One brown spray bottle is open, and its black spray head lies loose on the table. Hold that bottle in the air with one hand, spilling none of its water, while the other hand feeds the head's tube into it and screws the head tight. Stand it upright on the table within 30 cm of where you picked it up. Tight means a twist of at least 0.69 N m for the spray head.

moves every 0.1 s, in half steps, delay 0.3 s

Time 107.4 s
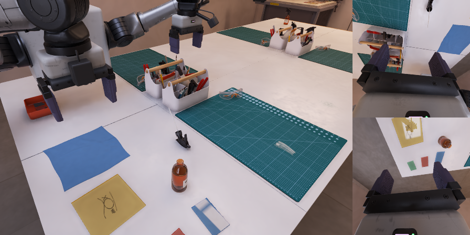C536 R457557337500600500577500564094e377525349 L510562439500600500423500436094e522529518

hold
B500503498
B500512492
B500525484
B499537476
B498547470
B498555465
B496560461
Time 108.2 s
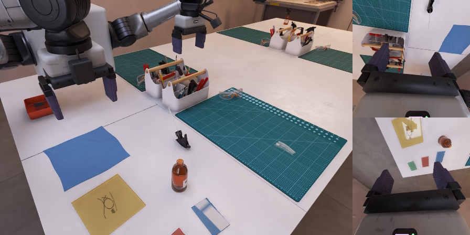C536 R457557339500600500579500561094e378525353 L514562439500600500421500439094e527529518

B493563458
B491564458
B490562460
B489556463
B489548468
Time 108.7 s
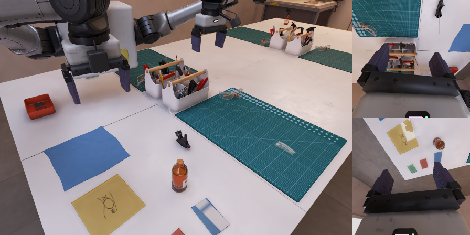C536 R461557352500600500587500549094e384525375 L531562442500600500413500451094e554529519

B490539473
B492529480
B494518488
B498506495
hold
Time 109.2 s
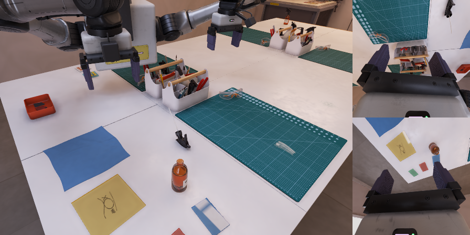C536 R464557365500600500592500538094e391525399 L545562446500600500408500462094e579529519

hold
hold
hold
hold
hold
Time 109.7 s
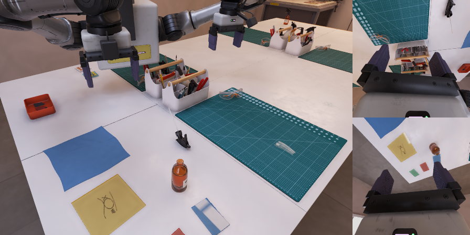C536 R463557366500600500593500537094e392525402 L546562446500600500407500463094e582529518

hold
hold
R500502500500500500480 L500500500500500500460
R504508499501506496500 L497506495502500502460
R505516497504512489500 L492514489505498503460
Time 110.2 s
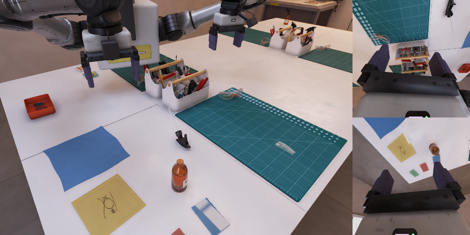C536 R464557366500600500593500537094e392525402 L546562446500600500407500463094e582529518

R509528494506522480500 L482526483507496505500
R514542491511530473500 L477536476509494506460
R518552490516538468500 L471544469512492510465
R522558487519542463500 L468550464515492511500
R524560489523544463500 L466552464515492511500
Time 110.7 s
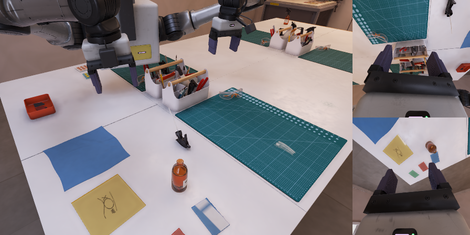C536 R466563365514599504597486522074e388530400 L543567443497600505408499461072e582529512

R524562487525544462500 L466552464515492511500e484508442
R522562487529542461500 L466552464517492511500
R522560487533540462500 L466552462516492509500
R522560487535538464500e474562493 L466552462514492509500
R522558487538536466500e482568493 L466552462515492511500
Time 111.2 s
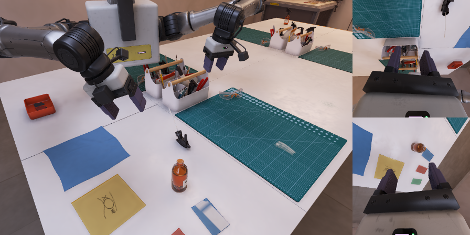C536 R472578362546588511588457481074e380542396 L535579434486598517411496454046e579531500

R520558488542532467500e483578497 L466552464517492511500
R520560488544530466500e493584497 L466550464516492509500
R520558486544528466500e498584500 L466550462516492509500
R520558486546524468500 L468552462516492509500
R520558488548520467500 L468552464516492509500
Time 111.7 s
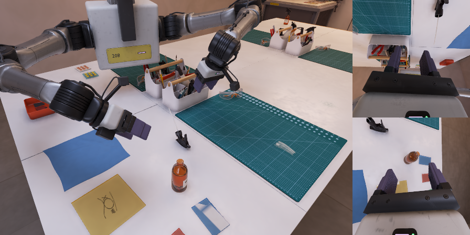C536 R478594359576562518558448437074e374561394 L525594424476592531416495447046e573538483

R520556488550518467500 L466550464516494509500
R518556488551514469500 L466552464516494507500
R518558488551510471500 L468552464516494507500e456540448
R518564490544508475500 L473552469514494507500
R521566492534506479500 L479554476509494506500
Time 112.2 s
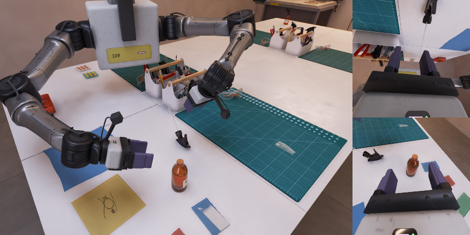C536 R483610355594527522529472409074e376586396 L516608413466584543420498440046e564548468

R520566498523502485500 L487552484507496503500
R519560502512500491500 L492544491
R515544501505502497500 L497532496
R510530500 L500522498500500500500
R504514501
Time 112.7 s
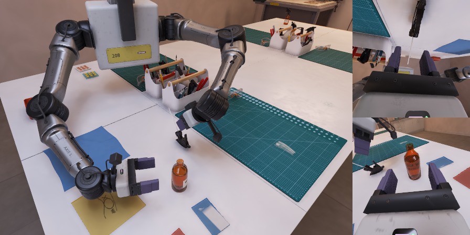C536 R488627353598501522522499402074e390605402 L510622407460577550423500437046e555560457

L500502500
hold
L500500500
hold
hold
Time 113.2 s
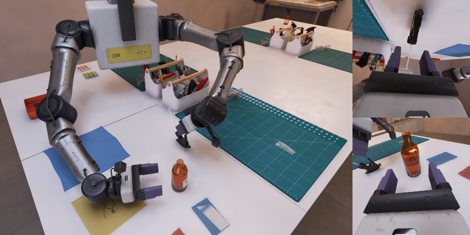C536 R490633353598500521521500402074e396609405 L510626406460577550423500437046e554564456

R506500501 L500506500
R515500503 L500514500
R530500506 L500526500e495510495
R540500508 L500536500e491514494
R551500510 L498544500
R556498513 L498550500
R554498513 L500548502
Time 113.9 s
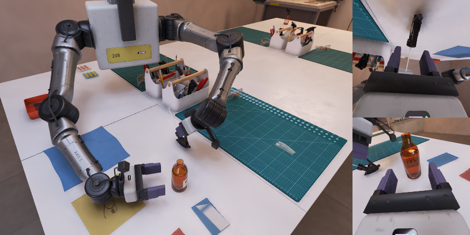C536 R493633354598500521521500402074e399609405 L510629406460577550423500437046e553565456

R545498511500500500460 L500538502500500500460
R532500506500500500460 L500528500500500500460
R519500504500500500460 L498518498500500500460
R509500502 L498508500500500500461
R502500500500500500460 L498502500
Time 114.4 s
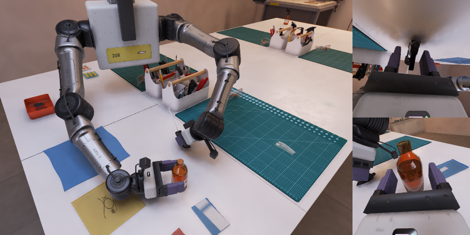C536 R507633357598500521521500402074e412607407 L510641407460577550423500437046e551572454

R500502498500500500460
R500500500500500500460
R500500500500500500490
R500500500500500500490 L500500500
R500500500500500500490
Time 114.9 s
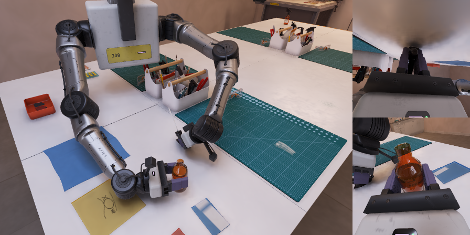C536 R509633357598500521521500402049e416606408 L509643406460577550422500437016e551574454

hold
hold
R500496498 L500490502
R500490498 L499478504
R499478496 L498460509e514466507
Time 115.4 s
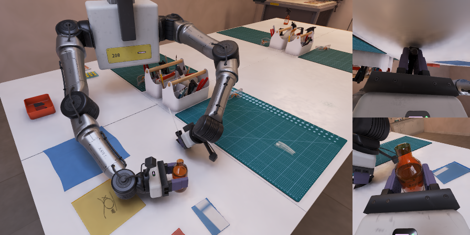C536 R509633357598500521521500402049e416606408 L509643406460577550423500437015e551574454

R500470492 L499444513498502502500
R500466492 L496430509497504507500
R501468496 L493420504497508515500
R498474500500498500500 L490416492491514526500
R497478505e492496493 L484414481487518537500e505484505
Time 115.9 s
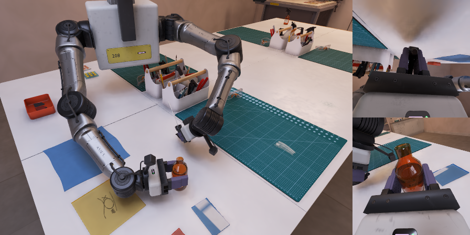C536 R509629357598500521521500402049e414605407 L509635408460577550422500437015e554568456

R497482507500498500500e482490492 L482416473483520544500e498490498
R496486509500498500500 L481416467477522548500
R496488511500496500500 L481418465471520549500
R496488511500496500500 L481418467469518549500
R498488511500496500500 L483420467467516548500
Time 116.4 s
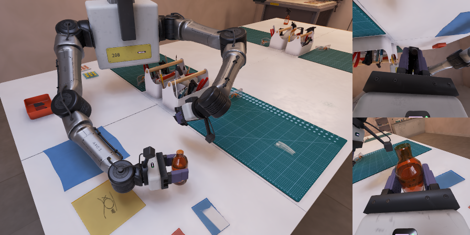C536 R509622357597500523523500403049e409603404 L506612405446569548418472450015e556562458

R498488511 L481420465463514549500
R498488511500498500500 L481420465460512545500
R496488509500496500500e491500496 L481424467458508543500e490522492
R498488509e489496496 L483426467456506542500e490528492
R498488509500498500500 L487430466453504540500e489518494
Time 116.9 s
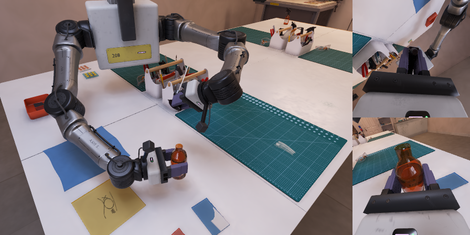C536 R508619360597500525525500403049e405602403 L501590396426553540436426479015e555564457

R497490507500498500500 L489438466450502537500e486522493
R499492504 L493452465450500533500e484528491
R499496504500498500500 L497468464449496531500e488526492
L501478463447496529500e491518496
R500498502 L504486462445494528500
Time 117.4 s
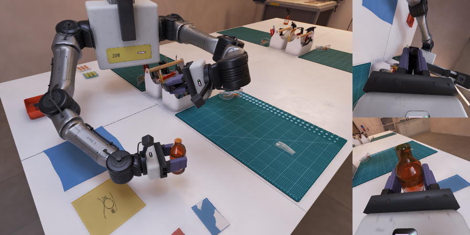C536 R507616362596500528528500404049e402601402 L496569386409535524471408524015e550571454

L507488464444492526500
L505488464443488522500
L505490464444486518500
L507490464444486516500
L509490463442484514500
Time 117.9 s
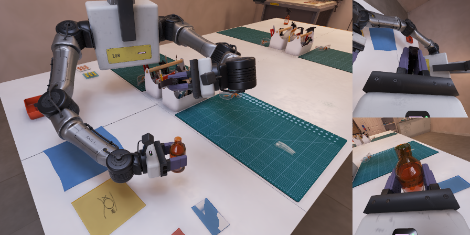C536 R507615363596500529529500404049e401601402 L497564377402519507489424564015e548576453

L507488464441482512500e491518498
L505490466443482510500e491516498
L506490470449482509500
L505494474458484507500
L504494481470488502500
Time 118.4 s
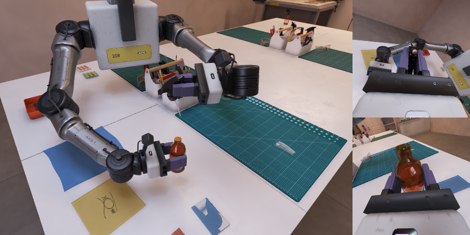C536 R507615363596500529529500404049e401601402 L499561367401503487486466593015e545582452

L501496487480492502500
L501498494
L502500498498498500500
hold
hold
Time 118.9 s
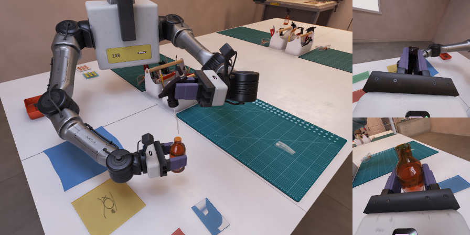C536 R507615363596500529529500404049e401601402 L500560361403492475475499597015e543585451

hold
L498502500
L500508500
L500518500
L500528500
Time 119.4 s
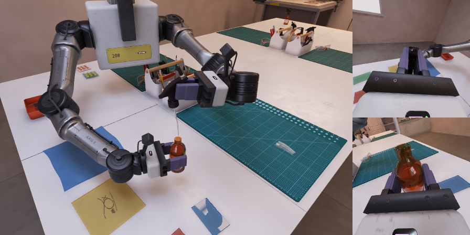C536 R507615363596500529529500404049e401601402 L500560361404492474474500597015e543586451

L500540500
L502548500
L504552499
L504554501e502520508
L507554503
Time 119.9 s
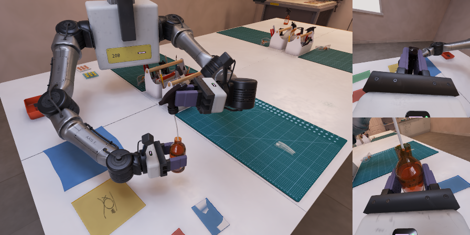C536 R507615363596500529529500404049e401601402 L500566361404492474474500597015e542589452

L509552502
L506546501
L504538501
L504528501
L502518500
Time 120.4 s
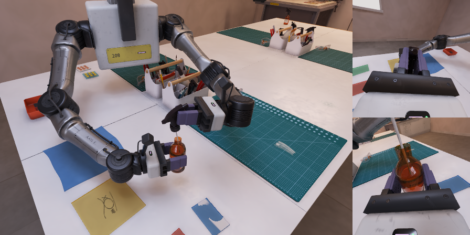C536 R507615363596500529529500404049e401601402 L502580361404492474474500597015e542595454

hold
L500502500
hold
hold
hold
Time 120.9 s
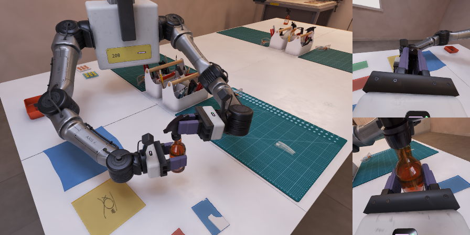C536 R507615363596500529529500404049e401601402 L502587361404492474474500597015e540598454

L500504500
L500508500
L498510500
L500508500
L502506500
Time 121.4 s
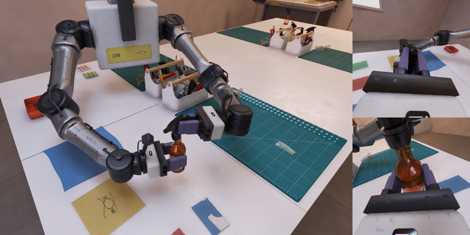C536 R507615363596500529529500404049e401601402 L502587362404492474474500597015e541598455

L504504501
L507504503
L511502502
L511502502499500504500
L509502502496500511500
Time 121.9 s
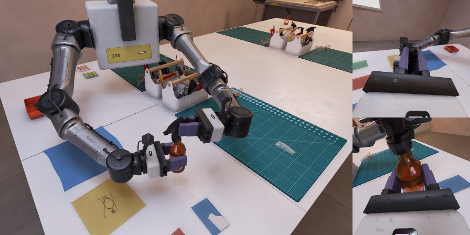C536 R507616363596500529529500404049e401601402 L503589362404491474474500597015e540599455

L507504503497500515500
L507504503497500515500
L506504501499500513500
L506506501498500509500
L502506502499500506500
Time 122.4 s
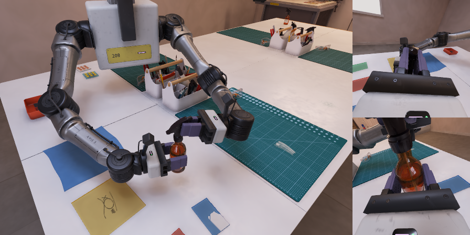C536 R507616363596501529529500404049e401601402 L505589362405482475474500597015e539602455

L500508500
L498508500500500500500
L498510500
hold
hold
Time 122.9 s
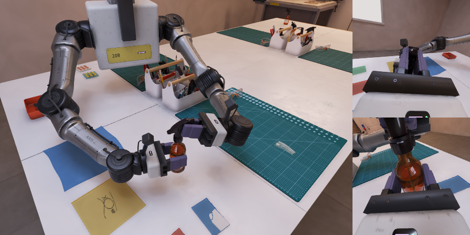C536 R507615363596500529529500404049e401601402 L505590362407475475474500597015e537603455

hold
hold
hold
L500502500500502500531
hold
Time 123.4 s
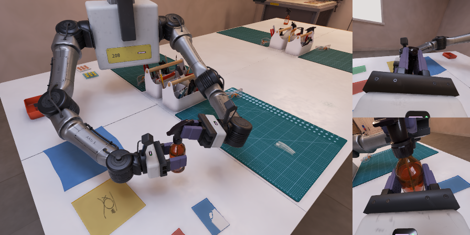C536 R507615363596500529529500404049e401601402 L505591362407475474474500596015e537604455

hold
hold
hold
hold
hold
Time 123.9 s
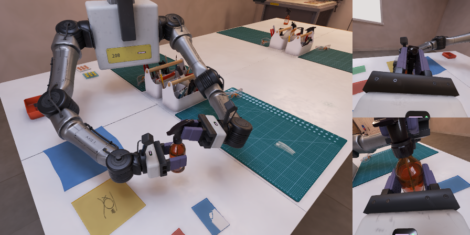C536 R507615363596500528528500404049e401601402 L505592362406475475474500597026e536604455

hold
L500494500502500498500
L502486500503498493500
L504476501503498487500
L506466501506500478500
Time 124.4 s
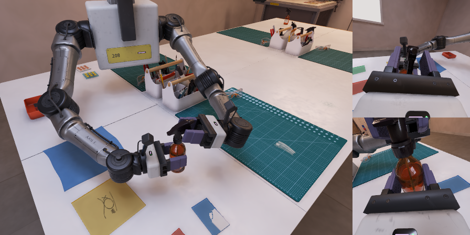C536 R507615363596500529529500404049e401601402 L505591362406475475475500597046e536603455

L508458500508500468500
L508456500510502459500
L509460502517500456500
L506468501528496457500
L502478502542492465500
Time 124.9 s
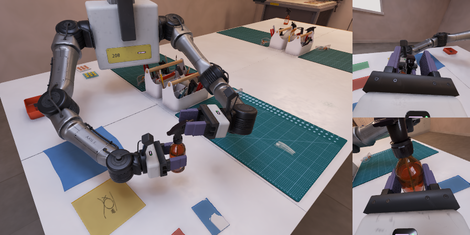C536 R507615363596500529529500404049e401601402 L506584363404492474474500596046e542598455

L500482500557486472500
L498484498569476478500
L495486497576468482500
L496488499578460484500
L494488499576454484500
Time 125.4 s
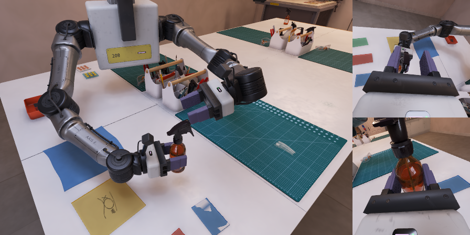C536 R507615363596500529529500404049e401601402 L507576363409534475466478592046e549580454

L494488499574450483500
L496488499570446481500e479436486
L498490498565442480500e475438487
L498492498561438481500e471446490
L496498499558434482500
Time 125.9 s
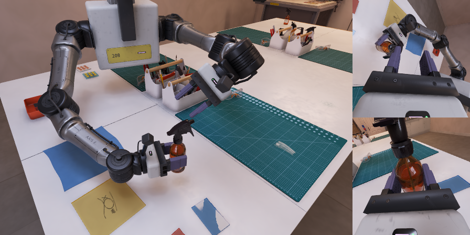C536 R507615363596500529529500404049e401601402 L506573363427565479433437539046e546565451

L493504497555430480500
L495510497549426480500
L494512499545424478500
L496514499540422477500
L496514499536420476500e456476487
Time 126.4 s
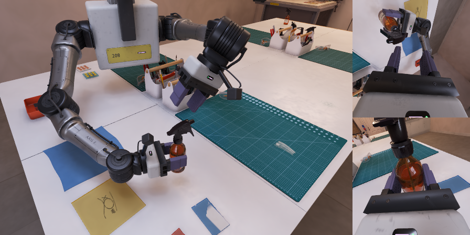C536 R507615363596500529529500404049e401601402 L505572362451586486424450459046e538551447

L494514499530418475500e459478490
L493514497523418475500e457484489
L496518499519424476500
L496526499514434479500
L498536498508452482500
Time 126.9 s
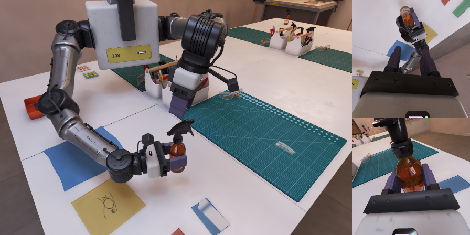C536 R507615363596500529529500404049e401601402 L503576362482598494479490403046e525544443

L498548500506470489500
L498554500503484495500
L500554500
L502542500500500500460
L500528500500500500460
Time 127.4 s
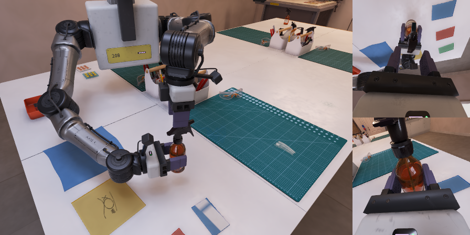C536 R507615363596500529529500404049e401601402 L502584362499600500523500403046e520546441

L500516500500500500460
hold
L500500500500500500460
hold
hold
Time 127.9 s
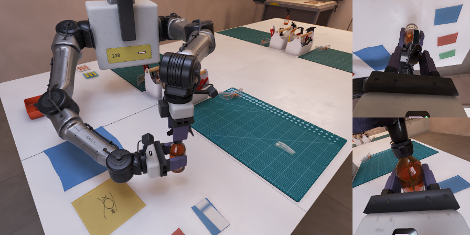C536 R507615363596500529529500404049e401601402 L502594362500600500526500403040e522552441

hold
L500500500
hold
hold
L500502500500512500500
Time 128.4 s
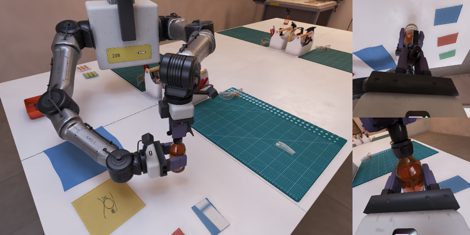C536 R507615363596500529529500404049e401601402 L502594362500600500526500403019e522552441

L500502500500526500500e500496502
L500502500500546500500
L500502500500566500500
L500502500500586500500
L500502500500598500500
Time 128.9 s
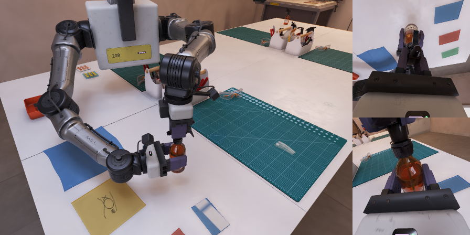C536 R507615363596500528528500404049e401601402 L502595362500600500513500401019e522551441

L500502500500602500500e500500500
L500502498500604500500
L500502498500604500500
L500502498500604502500
L500502500500604502500e502500502
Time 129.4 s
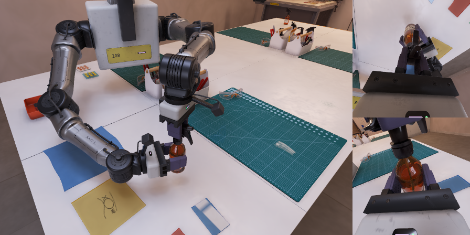C536 R507615363596500528528500404049e401601402 L502595362500600500441500419019e522552441

L500502500500604502500
L500502500500604500500
L498502498500602500500
L498502498500602502500e498498500
L498502500500604502500
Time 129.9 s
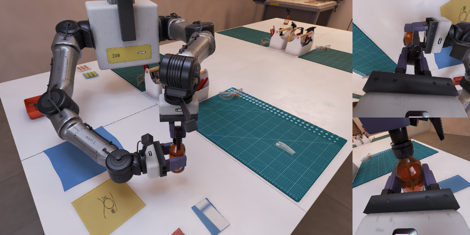C536 R507615363596500528528501404049e401601402 L503595362500600500400500503019e522553441

L498502500500606502500
L498502500500604502500
L498502500500604502500
L498502500502604500500
L498502498502604500500e494500501
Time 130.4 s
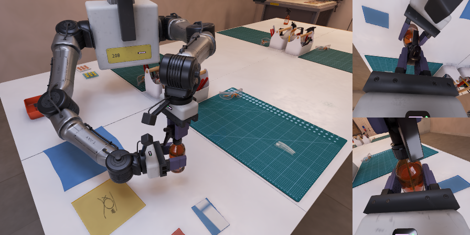C536 R507615363596499528528501404049e401601402 L503595362501600500446501584019e523553441

L498504500502604502500
L498502500500604500500
L496502501500602500500
L498502500502592500500e496498501
L498502500502582500500
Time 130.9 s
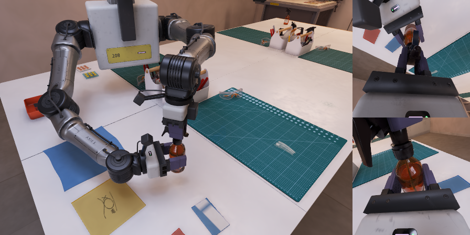C536 R507615363596499529529500404049e401601402 L503595361500600500539500592019e522554441

L498502500502572500500
L498502500500564500500
L498502502500554502500
L500502502500544500500
L500502500500528500500
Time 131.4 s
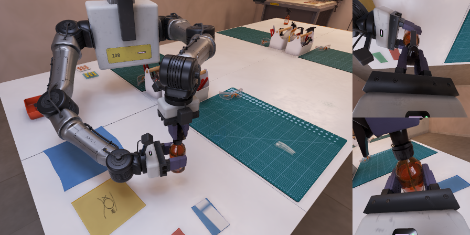C536 R507615363596500526526500404049e401601402 L503595361500600500593500536019e522555441

L498502500500520500500
L498502500500516500500
L500502500500516500500
L500502502500516500500
L500502502500516500500
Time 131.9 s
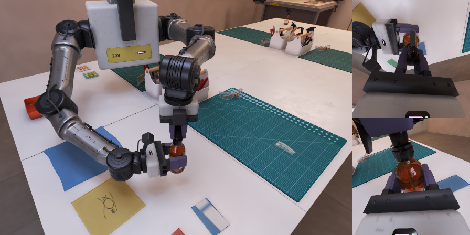C536 R507615363597501525525499403047e400601402 L503595361500600500600500507019e522555441

L500502502500516502500
L500502500500514502500
L498500500500514500500
L498502502500514500500
hold
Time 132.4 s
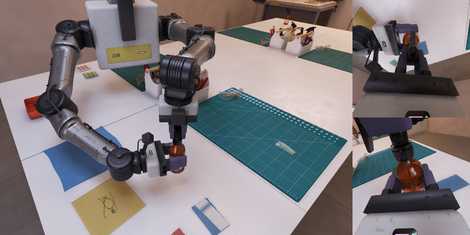C536 R508615363597501525525499403047e400601402 L503595361500600500600500500020e522556441

L500502502500512502500
hold
L498500500500510500500
hold
hold
